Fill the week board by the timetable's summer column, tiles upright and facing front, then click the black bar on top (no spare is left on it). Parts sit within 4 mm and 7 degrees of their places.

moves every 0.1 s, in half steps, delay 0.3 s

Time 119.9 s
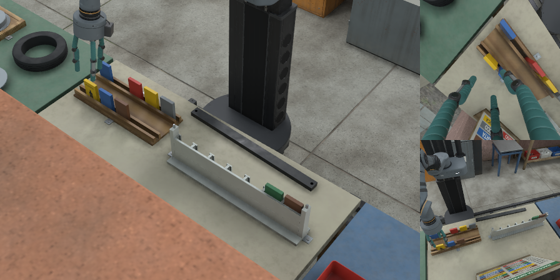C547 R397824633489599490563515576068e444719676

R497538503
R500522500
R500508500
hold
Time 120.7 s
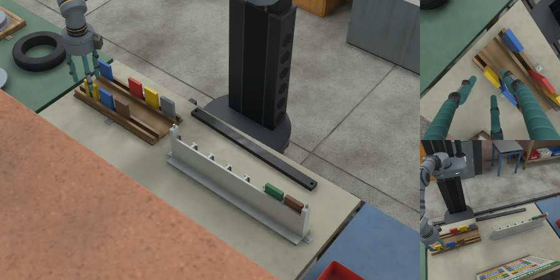C547 R393838637500600500564500577068e434739672

R500528500500500500460
R500518502500500500460
R500506500500500500465
hold
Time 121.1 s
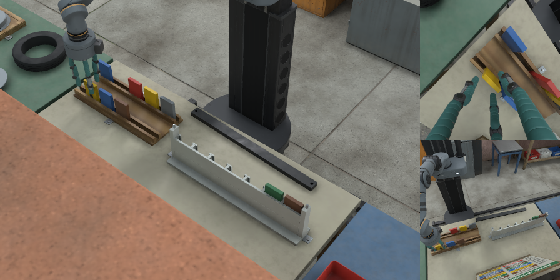C547 R393843638500600500564500577052e433741672

hold
R500494500
R500486500
R500468500
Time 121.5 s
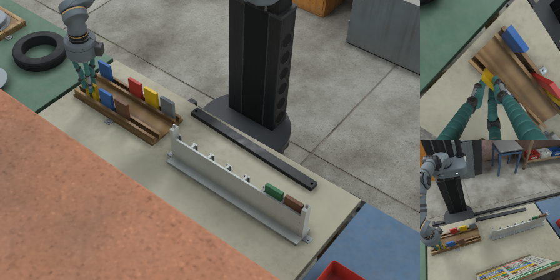C547 R394845638500600500564500577021e433743671

R500450500499504502500
R501434498492524508500
R502424493485544514500
R508426492479556516500
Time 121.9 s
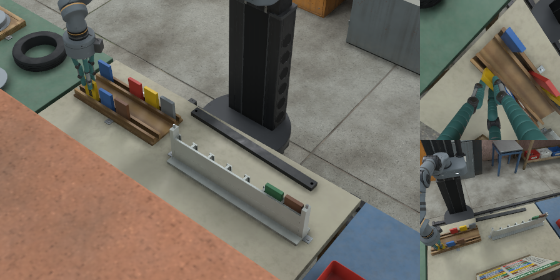C547 R393840638500600500564500576019e433741672

R511434487477562514500
R516442483474564511500
R519446479473568507500
R527450475471570501500
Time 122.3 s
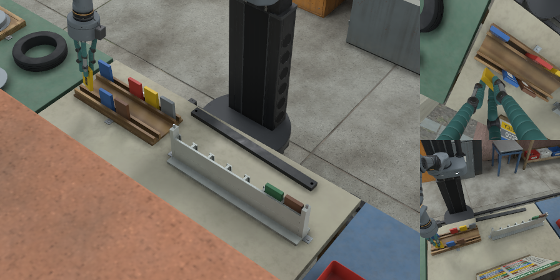C547 R394825636488599489585516550019e440723676

R533452469469574493500
R542460462472578487500
R549466457476578479500
R555474451478574477500
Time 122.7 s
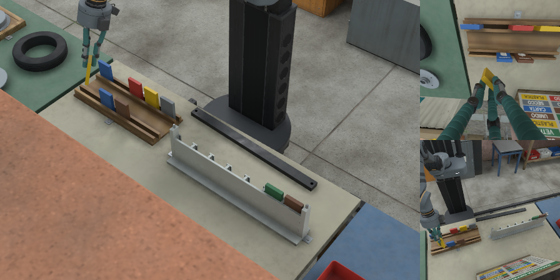C547 R399813632476595478597524497019e450709680

R557482450480570478504
R549490458485552483500
R537496466489534488500
R520500482492516494500
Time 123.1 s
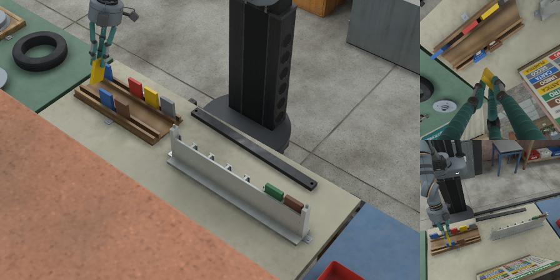C547 R410806622476594475581505442019e460704677

hold
R500500500500500500500
hold
R500500500
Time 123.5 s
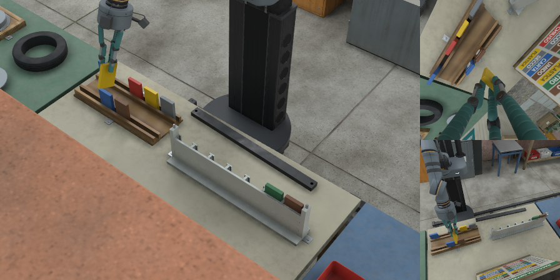C547 R417805616478594473567495426019e466704672

hold
B500505500
B500512500
B500522500
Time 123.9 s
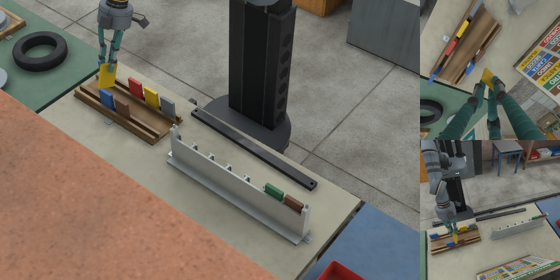C547 R417805616477594474567495426019e466704672

B499531500
B499539500
B500546501
B500552501
